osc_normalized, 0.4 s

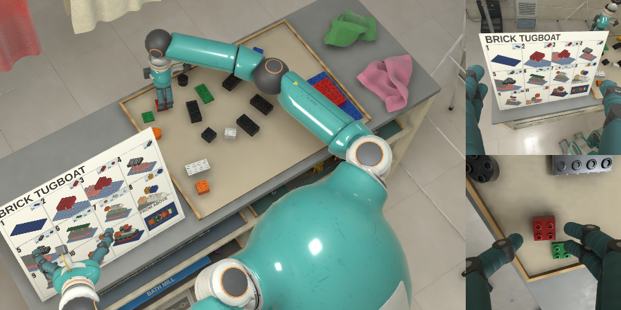R 663 -71 64, 0 1 -100, -89 45 1, 46, tips 0 -32 146, 12 31 146, -12 31 147. L 328 426 380, 72 -37 -58, -38 -92 11, 126, tips 0 75 145, 12 -74 147, -12 -74 147. Base. Camera -225 591 1720, 32 -36 -87, -68 -73 5

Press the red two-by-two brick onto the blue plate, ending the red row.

[0.000, 0.000, -0.154, -0.001, 0.000, 0.014, 0.44, 0.000, 0.049, -0.002, 0.000, -0.052, 0.000, 0.000, -0.053, -0.001, 0.000, 0.000, 0.000, 0.000, 0.000, 0.000, -1.00, 0.000, 0.000, 0.000, 0.000, 0.000, 0.000, 0.000, 0.000, 0.000, 0.000, 0.000, 0.000]
